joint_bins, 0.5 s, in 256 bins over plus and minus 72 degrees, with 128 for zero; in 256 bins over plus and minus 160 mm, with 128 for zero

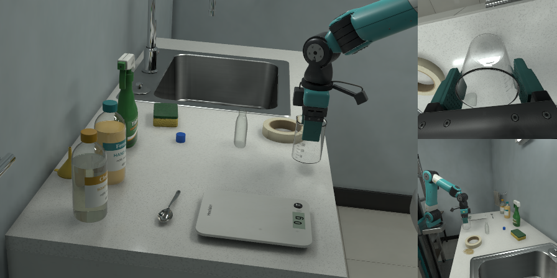R joints 27 9 122 0 50 -27, 542 -258 102, 0 0 -100, 0 100 0, 70. Torso joints 634. Camera 670 1035 647, 7 -90 -42, -99 -11 7

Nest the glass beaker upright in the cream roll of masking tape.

146 147 97 128 141 110 164 128
